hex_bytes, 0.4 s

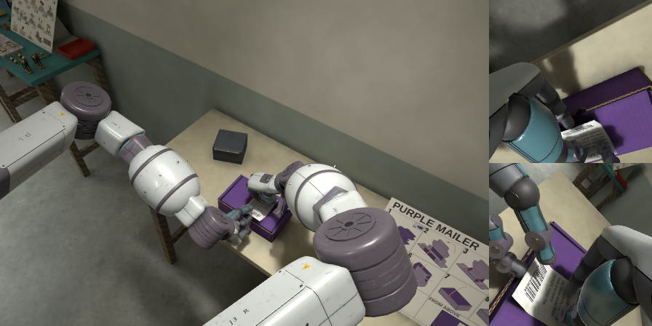R 89 923 652, 12 98 17, -79 -1 61, 6, tips 23 40 153, 24 76 155, 9 55 93. L 40 908 585, 55 25 80, -1 -95 30, 8, tips 21 -41 153, 22 -84 156, 9 -54 93. Base. Camera 1809, 2 75 66, 100 -3 0

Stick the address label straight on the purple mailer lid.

800800800800800800F088008008008008008008008008007FD7F17BB800800800F1080080080080983F7F0800800800800800800
